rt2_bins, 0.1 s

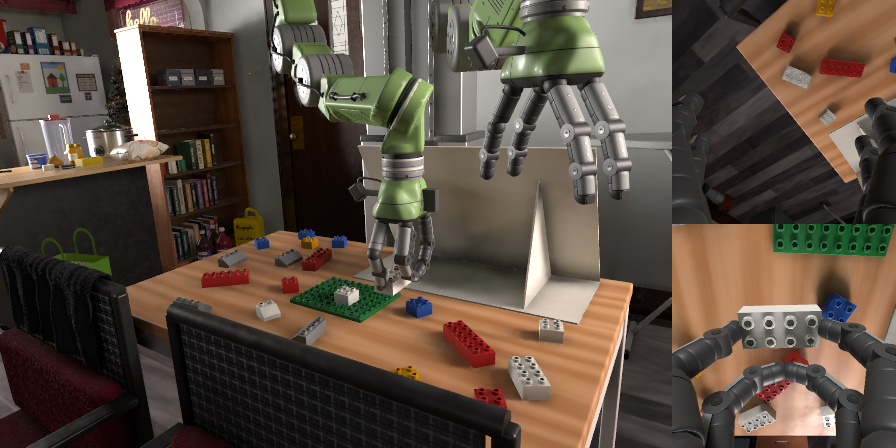R 332 209 94, 0 -1 -100, -100 -5 0, 56, tips 19 -39 146, 18 34 146, -18 5 139, -18 -5 139. L 412 422 268, 0 0 -100, -59 -80 0, 126, tips 18 74 147, 18 -74 147, -18 -74 147, -18 74 147. Base. Camera 926 552 358, -76 -60 -25, -61 79 -6

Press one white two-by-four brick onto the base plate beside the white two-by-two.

0 128 128 133 128 128 128 170 128 128 128 128 128 128 128 128 128 128 128 128 128 128 133 128 128 128 0 128 128 128 128 128 128 128 128 128 128 128 128 128 128 128
